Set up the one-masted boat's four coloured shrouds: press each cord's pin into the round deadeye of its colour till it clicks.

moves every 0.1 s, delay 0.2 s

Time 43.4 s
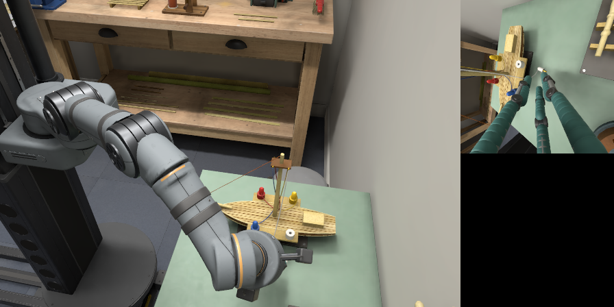C543 R523678363533579551567518428026e463598367

R500500499500500500500
hold
hold
hold
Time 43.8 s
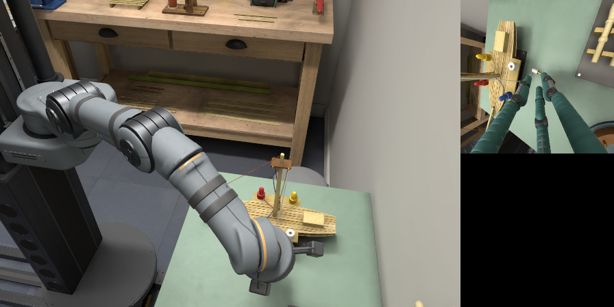C543 R526681363527586543570514430026e466598370

hold
R504509508
R508518515500499500500
R510520517
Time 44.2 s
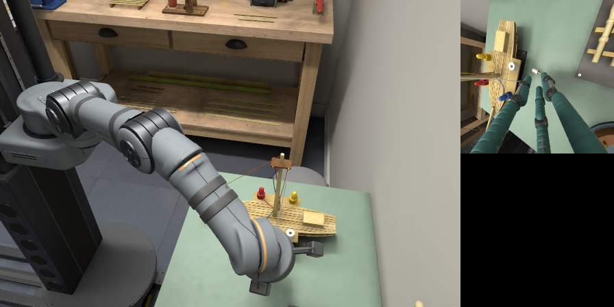C543 R526682363527586543570514430026e466598370

R508517513500500501497
R505513509
R504511508500500500496
R503509506
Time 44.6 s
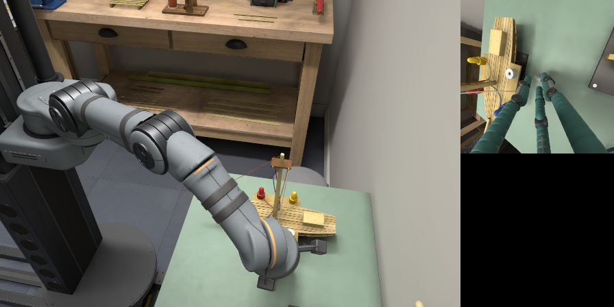C543 R530690370526586544570515430024e470602373

R502507504
R501504502
hold
hold
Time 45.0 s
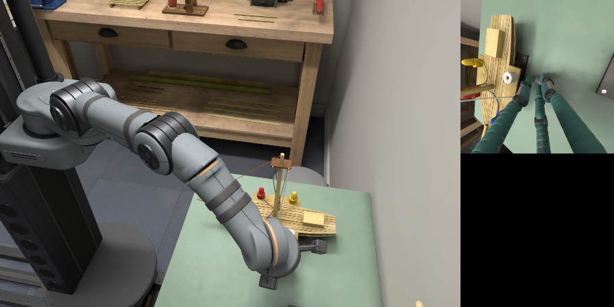C543 R531693372526586544570515430022e472604374

R501503502500500500491
hold
hold
R501502501
hold
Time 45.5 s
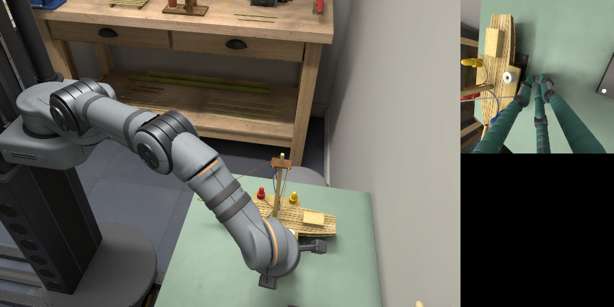C543 R531693372526586544570514430017e472604374

hold
R500502499500504500500
R500502496500512500500
R499502493499517500500
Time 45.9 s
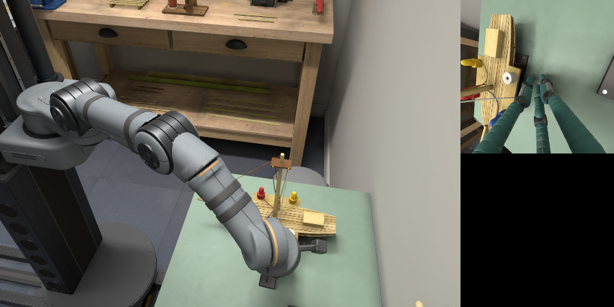C543 R531693372526586544570514430016e472604374

R498502491499519500500e492477500
R498502490500519501500
R497502490500519501500
R498501493500514500500
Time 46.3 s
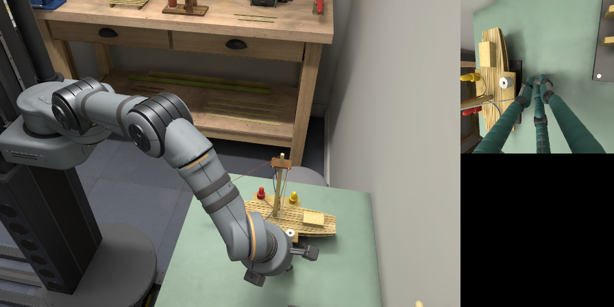C543 R531693370536586536552513416016e469595375

R498501496499507500500
R499502498500502501510
R500502499500500501507
hold
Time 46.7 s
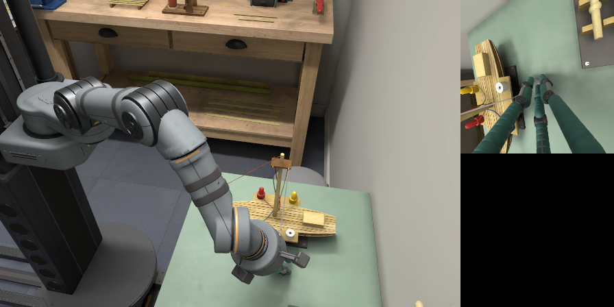C543 R530693367543586528534514407016e467589376

hold
R501502500497500502500
R502503501492501507500
R502504502489502511500
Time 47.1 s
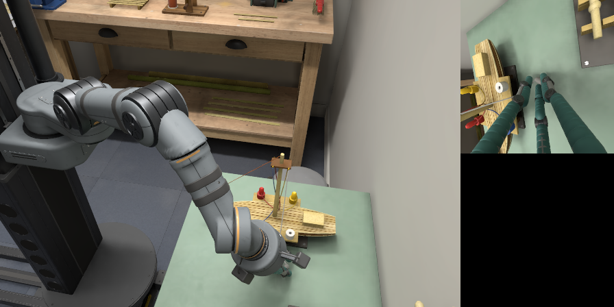C543 R530693367541587528534514407022e468590376

R503504502488502512500
R504504503487502512500
R504504503487502511500
R503504503488502511500
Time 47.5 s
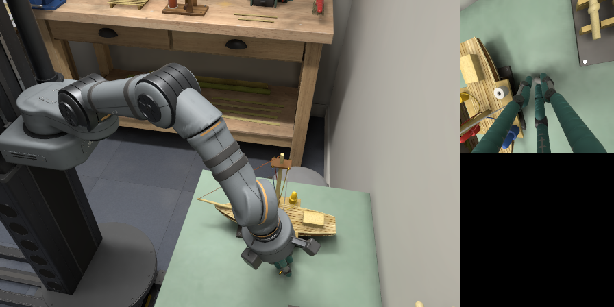C543 R530693368530594515530505405022e472587385

R503504504488502512500
R503503503491501509485
R502502502496501504500
R501502501
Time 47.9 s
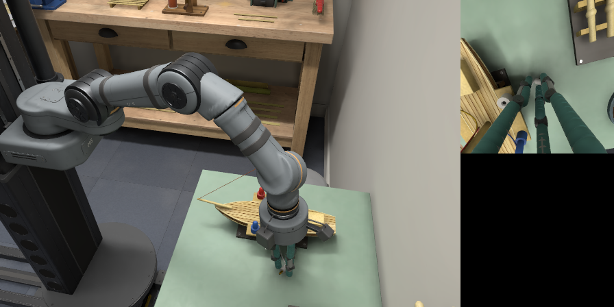C543 R532694368511599493528490404023e480588397

hold
hold
hold
hold
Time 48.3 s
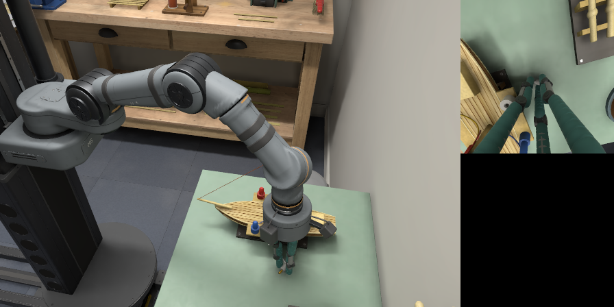C543 R532694369509599491527489404015e482589399

hold
R500490499506500494500
R499479498511501488500
R497475496513502486500
R498478498513502486500
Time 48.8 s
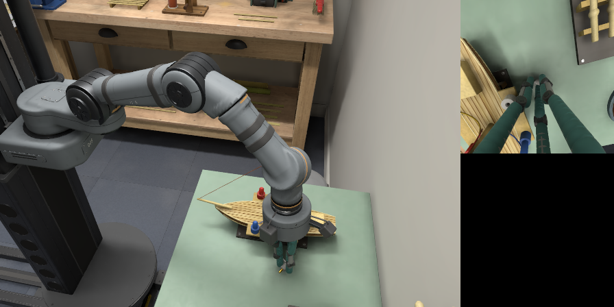C543 R532694369510599492527490404015e480587398

R499482500513501486500
R499485501513501485500
R498485501513502485500
R498485500513502485500
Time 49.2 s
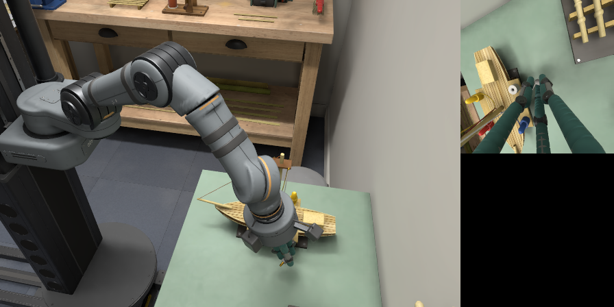C543 R531684368532594511524503403015e470579389

R499485500514501485500
R499485500514501486500
R498486501513502486500
R498486502512502485500
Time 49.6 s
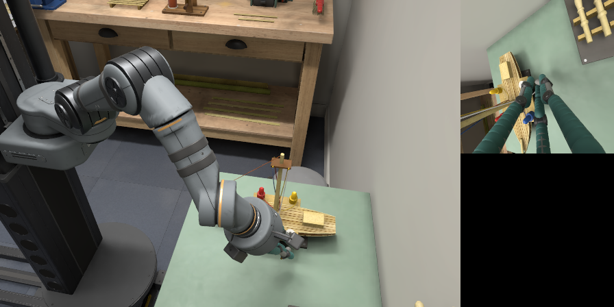C543 R530677369552581527523516404015e461577379

R499487502512502485500
R500490504513501486500
R501493506513501486500
R502496509513501486500
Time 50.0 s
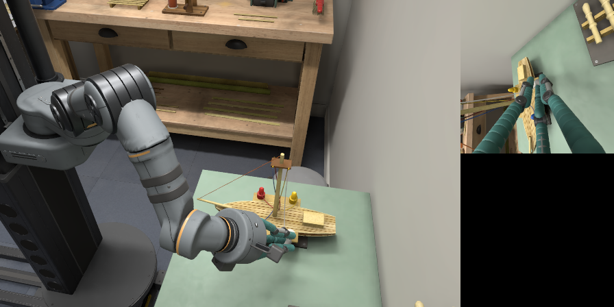C543 R530672369567564537525527407015e456580371

R503498511513502486500
R503500511512502485500
R503500511512502485500
R503500511513501486500
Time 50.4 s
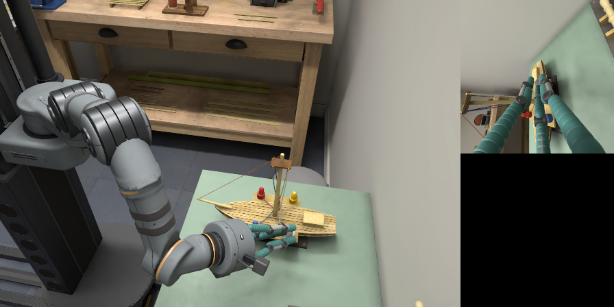C543 R531669373581537546531540414015e455590363

R502500512512501486500
R502500511511502487500
R501500507507502492500
hold
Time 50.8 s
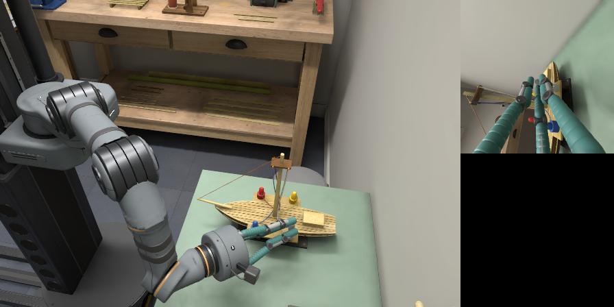C543 R532669378587510549539547421015e457606359

hold
hold
hold
hold
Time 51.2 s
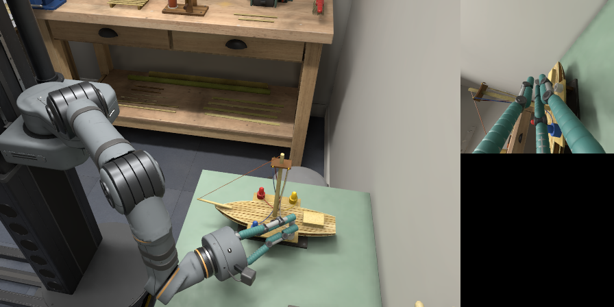C543 R532669380588500547541549423015e458612359

hold
hold
hold
hold
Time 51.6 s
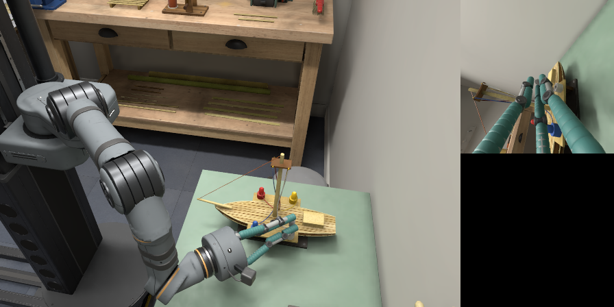C543 R532669380588501547541549423015e458612359

hold
hold
R500505500500499499500
R500509501
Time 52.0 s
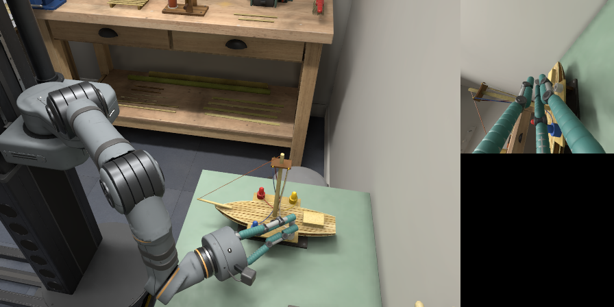C543 R532669380588501547541549423015e458612359

R500509501500500499500
R500507501
R500506501
R500505500
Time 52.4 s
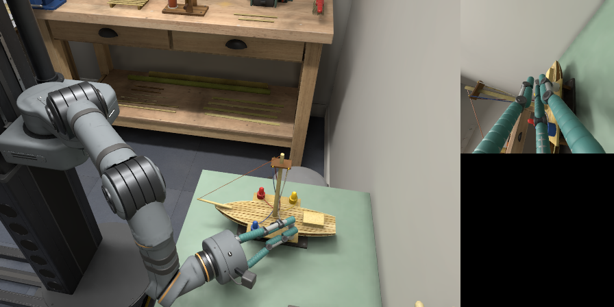C543 R532672380588500548542549424015e458616359

R500506500
R500507500
R500508500
R500509500
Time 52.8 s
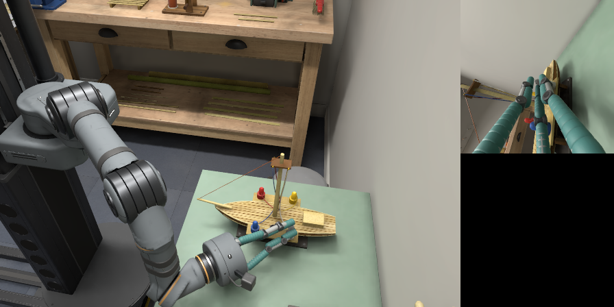C543 R532674380588499548542549423015e458618359

R500509500
R500510500
hold
hold
